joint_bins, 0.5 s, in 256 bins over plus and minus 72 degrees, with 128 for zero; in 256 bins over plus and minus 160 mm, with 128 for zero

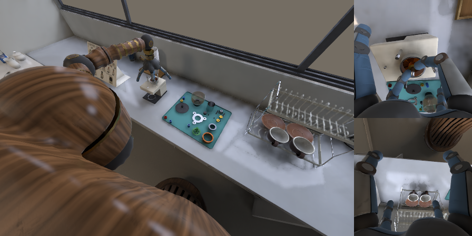R joints 102 97 -63 135 115 -103 -15, 365 -468 1303, 0 0 -100, 61 79 0, 195, tips 0 -110 179, 109 0 179, 0 109 179, -109 0 179. L joints 75 85 -94 80 85 -86 -133, 651 665 1036, 0 0 -100, 75 66 0, 15, tips 0 17 164, 131 0 168, 0 -17 164, -132 0 168. Torso joints 420. Base. Camera 93 42 1653, 47 33 -82, 57 -82 0

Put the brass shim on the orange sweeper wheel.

128 128 128 128 128 128 128 255 128 128 128 128 128 128 128 128 128 128 128 128 128 128 128 128 128 128 128 27 128 133 130 128 128 128 128 122 130 128 128 128 128 128 128 128
